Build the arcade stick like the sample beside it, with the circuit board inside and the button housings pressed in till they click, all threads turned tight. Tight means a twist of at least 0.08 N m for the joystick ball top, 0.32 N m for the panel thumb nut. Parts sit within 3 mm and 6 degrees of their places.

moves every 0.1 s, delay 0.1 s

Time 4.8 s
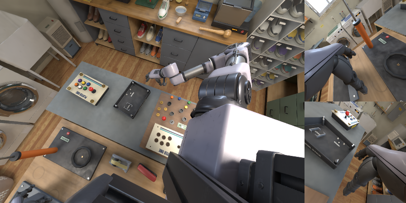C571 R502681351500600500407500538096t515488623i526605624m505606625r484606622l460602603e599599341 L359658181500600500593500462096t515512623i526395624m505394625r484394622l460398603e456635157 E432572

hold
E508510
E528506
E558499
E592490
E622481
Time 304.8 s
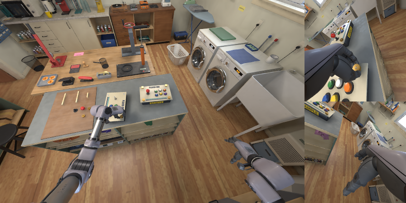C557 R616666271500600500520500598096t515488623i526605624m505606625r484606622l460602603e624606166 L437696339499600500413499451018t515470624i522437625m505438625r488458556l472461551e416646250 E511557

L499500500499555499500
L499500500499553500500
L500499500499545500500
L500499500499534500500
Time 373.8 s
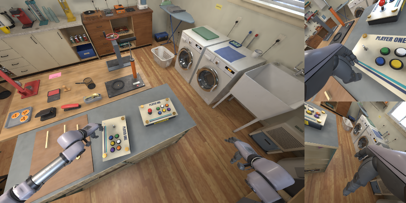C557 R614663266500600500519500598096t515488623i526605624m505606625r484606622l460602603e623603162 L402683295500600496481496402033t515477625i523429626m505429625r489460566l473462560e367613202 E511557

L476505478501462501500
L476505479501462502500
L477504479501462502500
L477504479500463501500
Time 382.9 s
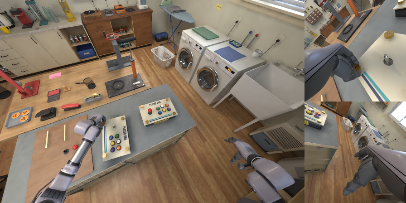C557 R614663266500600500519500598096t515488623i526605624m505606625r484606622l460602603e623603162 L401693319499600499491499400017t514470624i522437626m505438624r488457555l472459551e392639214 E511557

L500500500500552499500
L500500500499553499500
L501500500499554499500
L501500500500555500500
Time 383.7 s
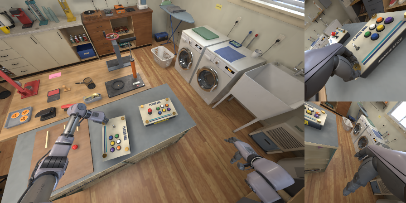C557 R614663266500600500519500598096t515488623i526605624m505606625r484606622l460602603e623603162 L401693320500600502400500506017t515469624i522436626m505438624r488457555l472459551e393630247 E511557

L501499499498538501500
L501499499498518501500t502472489i498520493m500510496
hold
hold
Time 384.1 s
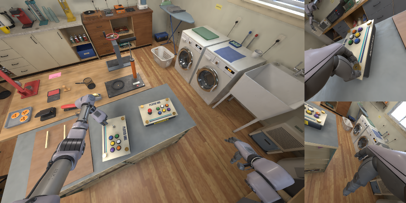C557 R614663266500600500519500598096t515488623i526605624m505606625r484606622l460602603e623603162 L401693320501600501418500557017t515469624i522436626m505438624r488457555l472459551e407627263 E511557

L501500499500499500500t503476491i499517494m500509496
L500501500500498500500t501490497i499507498m500504498
L500500500500497500500t501500500i500499500m500499500
L500500500500494500500
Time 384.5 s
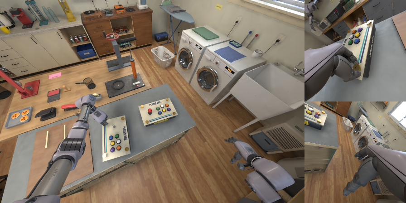C557 R614663266500600500519500598096t515488623i526605624m505606625r484606622l460602603e623603162 L401693320501600500417500557018t514470624i522437626m505438625r488457555l472459551e407627263 E511557

L500500500500476500500t501500500i500499500m500499500
L500500500500458500500i500499500m500499500
L499500499500448500500t500501500i500498500m500498500
L500500499500445499500t500505499i501494499m500494499r500501502l500501502
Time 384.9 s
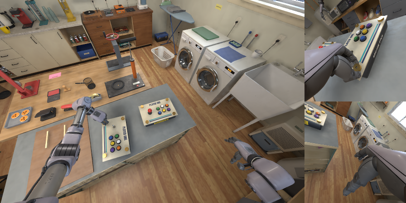C557 R614663266500600500519500598096t515488623i526605624m505606625r484606622l460602603e623603162 L401693319499600500402499519023t515472625i522434626m505435625r488457555l472459551e395630249 E511557

L500499499500444499500t500505500i501494499m500493500r500501505l501502505
L501500499501446499500i500497499m500496500r500501505l501503505
L501500500501446499500t500501500r500501505l500502505
L501500500501446499500i500502500r500501505l500501504
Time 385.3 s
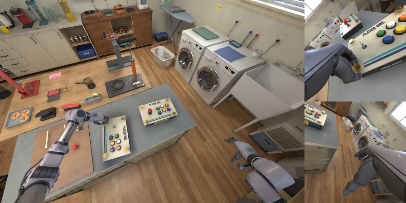C557 R614663267500600500519500598096t515488623i526605624m505606625r484606622l460602603e623603162 L401693319499600499418499443033t515477624i523428625m505429625r488458560l473462556e383630227 E511557

L501499500502445499500r500501505
L502500500502445500500
L501500500501445500500l500500501
L501500501501445501500
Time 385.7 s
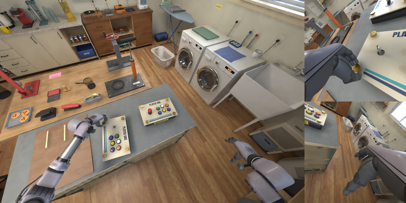C557 R614663266500600500519500598096t515488623i526605624m505606625r484606622l460602603e623603162 L401693319500600499473499404032t515476624i523430625m505430625r489460565l473463559e387636216 E511557

L500500501501445501500
L500500501500446501500
L500500501500444501500
L501500501500445501500
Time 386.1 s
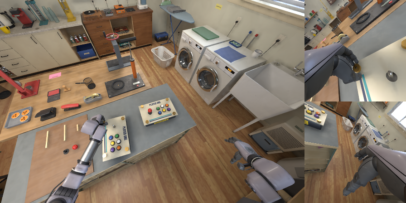C557 R614663266500600500519500598096t515488623i526605624m505606625r484606622l460602603e623603162 L401693319501600500549499413032t515476624i523430625m505430625r489460566l473463560e407647216 E511557

L501500500500445501500
L500500500499445501500
L500500500499444501500
L500499501499445501500
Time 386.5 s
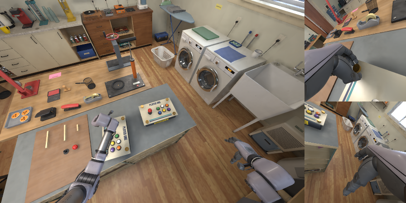C557 R614663266500600500519500598096t515488623i526605624m505606625r484606622l460602603e623603162 L401693319501600501596499472032t515476624i523430625m505430625r489460566l473463560e425650230 E511557

L500500500499445501500
L501500500499448500500
L500500500498468500500
L500499500498488501500
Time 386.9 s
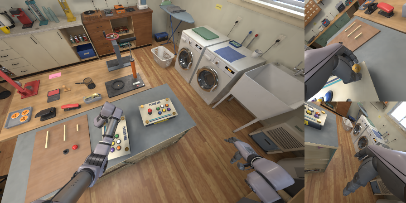C557 R614663267500600500519500598096t515488623i526605624m505606625r484606622l460602603e623603162 L402693319501600501588499548032t515476624i523430625m505430625r489460566l473463560e431643249 E511557

hold
L501500499500500500500
hold
hold
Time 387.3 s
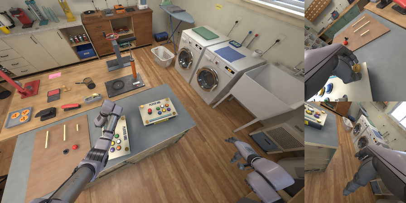C557 R614663267500600500519500598096t515488623i526605624m505606625r484606622l460602603e623603162 L402693319500600500582500557032t515476624i523430625m505430625r489460566l473463560e431642253 E511557

L500500501500501500500t500499500i500502500
L500500501500503500500t500496500i500505500m500504500
L500500500500504500500
L500501499500508500500t500496500i500505500
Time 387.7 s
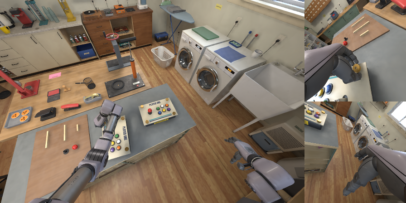C557 R614663267500600500519500598096t515488623i526605624m505606625r484606622l460602603e623603162 L401693320500600500583500555029t515475624i522432625m505431625r489460566l473463560e431642252 E511557

L500500500500524500500t500496500i500505500m500504500
L500500500500542500500t500501500i500505500m500504501
L500501499500551500500i500501500
L500501499500554500500t500498499i500502499m500499500
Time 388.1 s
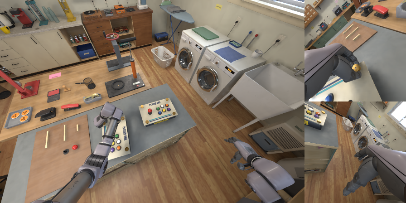C557 R614663267500600500519500598096t515488623i526605624m505606625r484606622l460602603e623603162 L401693320500600500597500525022t515472624i522436626m505436625r489460566l473463560e430646244 E511557

L501500500501554500500t501486497i499507498m500503498r500500499l500500499
L501499500501555500500t502477493i499513496m500508496r500500497l500500497
L500499500501555500500t502472490i499517494m500513494
L499499500501555500500t502474490r500500497
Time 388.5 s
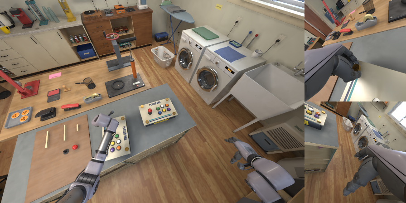C557 R614663266500600500519500598096t515488623i526605624m505606625r484606622l460602603e623603162 L402693320500600499586499450019t516470624i522437626m505436625r489459565l473463558e421650225 E511557

L499499500501554500500r500500497l500500498
L499499500501554500500t502474490l500500498
L499499500500555499500r500500497l500500498
L499499500500555499500r500499497l500500498
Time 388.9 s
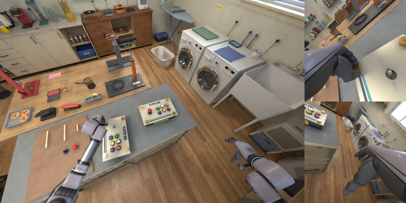C557 R614663266500600500519500598096t515488623i526605624m505606625r484606622l460602603e623603162 L402694319499600500526500403018t515470624i522438625m505437625r489459561l473463555e402645214 E511557

L499499500500554499500
L499499500500553499500r500499498l500499498
L498499501500554499500
L499499501500554499500r500499498l500499498
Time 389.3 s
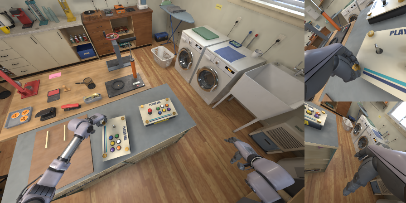C557 R614663266500600500519500598096t515488623i526605624m505606625r484606622l460602603e623603162 L402694319499600499450499414017t515470624i522438625m505437625r488458558l473462553e384633219 E511557

L499499501500554499500
L499499501500554499500
L499499502500555500500l500499499
L500499502499554500500
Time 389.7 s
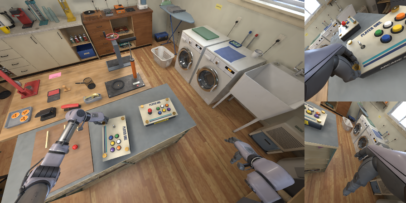C557 R614663266500600500519500598096t515488623i526605624m505606625r484606622l460602603e623603162 L401694319500600501403500474017t516470624i522437625m505437624r488458556l473461552e387630237 E511557

L500499501499554500500
L500499501499550500500
L501498501499533500500
L501498501499514501500
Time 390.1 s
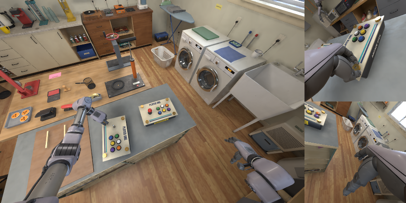C557 R614663266500600500519500598096t515488623i526605624m505606625r484606622l460602603e623603162 L401694319501600501412500547017t516469624i522437625m505437625r488457556l472461551e404628260 E511557

hold
hold
L501499501500499500500t500480493i499512496m500509496l500499500
L501499501500498500500t500493498i500504499m500503499
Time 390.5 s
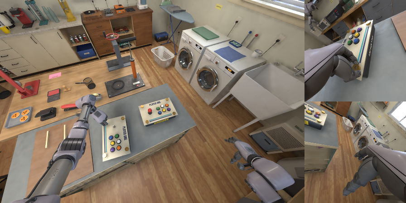C557 R614663266500600500519500598096t515488623i526605624m505606625r484606622l460602603e623603162 L401693319500600500418500557017t516470624i522437625m505437624r488457556l472461551e407627263 E511557

L501498501500497500500t500501500i500499500m500499500l500501500
L501498501500494500500l500501500
L500498501500477500500i500499500m500499500
L499499501500457500500t500500499m500499500
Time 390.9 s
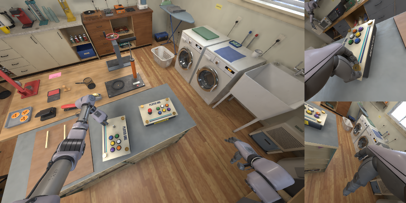C557 R614663266500600500519500598096t515488623i526605624m505606625r484606622l460602603e623603162 L402693319500600500415500553022t516472624i522436626m505436625r488457556l472461551e406628262 E511557

L499500499500447499500t500502500i500498500m500497500
L500500499500445499500t500505500i500495499m500495500r500501503l500501502
L500499499501445499500i501494499r500502506l500501504
L500500499501445499500t499503500i500497499r500503507l500501506
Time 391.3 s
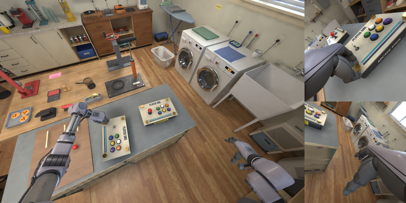C557 R614663267500600500519500598096t515488623i526605624m505606625r484606622l460602603e623603162 L401693320499600499402499479028t516475624i522432625m505432625r488458557l473461552e387630237 E511557

L500500499501445499500t499500500r500501506l500501505
L501500500501445499500i500501500r500500504l500501504
L501500500502446499500i500501501r500500503l500500503
L501500500502446500500l500500502
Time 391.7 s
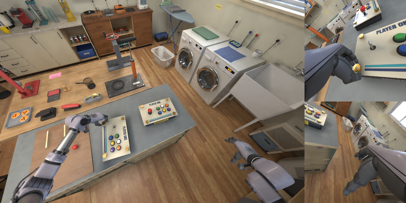C557 R614663266500600500519500598096t515488623i526605624m505606625r484606622l460602603e623603162 L401693319500600498439498421031t515476624i523430625m505430625r489460564l473463557e383631222 E511557

L501500500501446500500r500500501
L501500500501445500500
L500500500500445501500
L499500501500444501500
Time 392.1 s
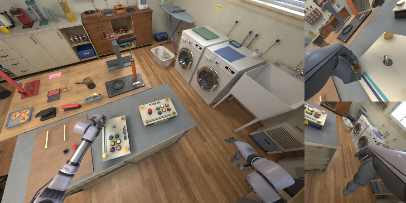C557 R614663266500600500519500598096t515488623i526605624m505606625r484606622l460602603e623603162 L402693319501600500511499401031t515476624i523430626m505430625r489460566l473463559e396642214 E511557

L499501501500444501500
L500501500500445501500
L500500500499445501500
L500500500499445501500
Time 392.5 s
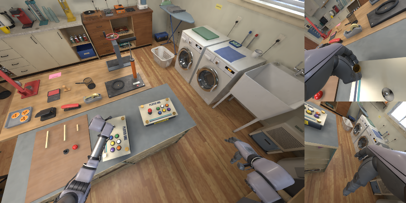C557 R614663266500600500519500598096t515488623i526605624m505606625r484606622l460602603e623603162 L401693320502600501578499438031t515476624i522430626m505430625r489460566l473463559e417650222 E511557

L500500500499445501500
L500500500499445501500
L500500500498445501500
L500500500498449501500
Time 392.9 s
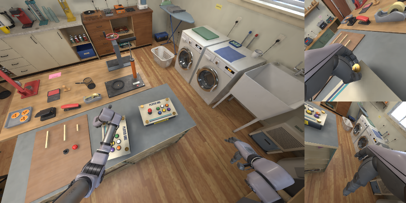C557 R614663266500600500519500598096t515488623i526605624m505606625r484606622l460602603e623603162 L401693320501600501599499512031t515476624i522430626m505430625r489460566l473463559e429648240 E511557

L500500499499467501500
L500500499499487500500
hold
hold
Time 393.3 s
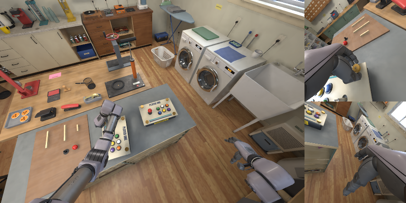C557 R614663266500600500519500598096t515488623i526605624m505606625r484606622l460602603e623603162 L402693319500600501582500557031t515476624i522430626m505430625r489460566l473463559e431642253 E511557

L500499500500502500500i500503500m500501501
L500500500500504500500t500496501i499506500m500504501
L500500500500504500500t500496500i499506499
L500500500500507500500t500496500i499506500m500506500
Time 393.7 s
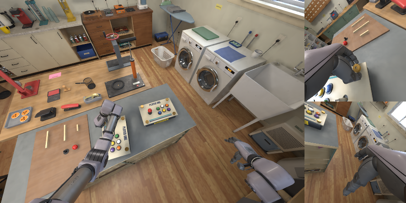C557 R614663266500600500519500598096t515488623i526605624m505606625r484606622l460602603e623603162 L402693320500600500584500555026t515474625i522434626m505433626r489460566l473463559e431642252 E511557

L500500501500524500500t500495500i500501500m500506500
L500500500500543500500t500501500m500506500
L501501500500552500500t501495499i500505499m500503499
L500500500500554501500t501485495i499511497m500507496r500500498l500500498
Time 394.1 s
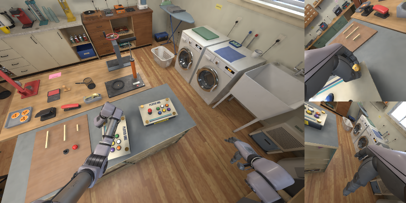C557 R614663266500600500519500598096t515488623i526605624m505606625r484606622l460602603e623603162 L401693320501600500597499525021t515472625i522435626m505437626r489460566l473463559e430646244 E511557

L500500501501554500500t502474491i499516495m500510494r500500497
L501500500501554500500t503472489i499516494m500512494l500500497
L500499500501553500500i499517494m500512495r500500497
L500499500501554500500r500500497l500500498
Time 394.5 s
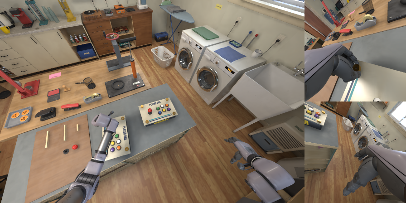C557 R614663266500600500519500598096t515488623i526605624m505606625r484606622l460602603e623603162 L401693320500600499586500449018t515470624i522437626m505438625r489460563l473463557e421650225 E511557

L500499500500555499500l500500498
L500499501500553499500r500500497l500500498
L500499501500554499500
L500499500500554499500r500499497l500499498
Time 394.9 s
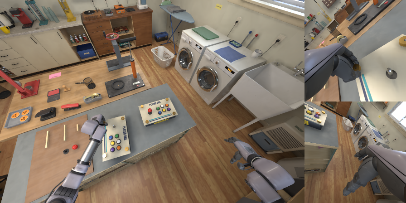C557 R614663266500600500519500598096t515488623i526605624m505606625r484606622l460602603e623603162 L402693319499600499516500401017t515470624i522437626m505438625r489460560l473463554e396642214 E511557

L500499500500554499500
L500499501500553499500
L499499501499553499500r500499498l500499498
L499499501499554500500
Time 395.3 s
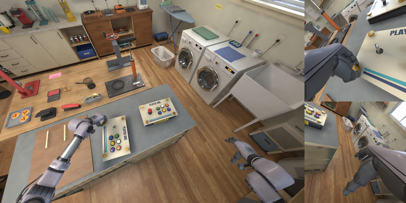C557 R614663266500600500519500598096t515488623i526605624m505606625r484606622l460602603e623603162 L402693319499600500450499414017t515470624i522437626m505439625r488459557l473462553e384633219 E511557

L499499501500555500500
L500499501500555499500
L499499501499554500500
L500499501499554500500
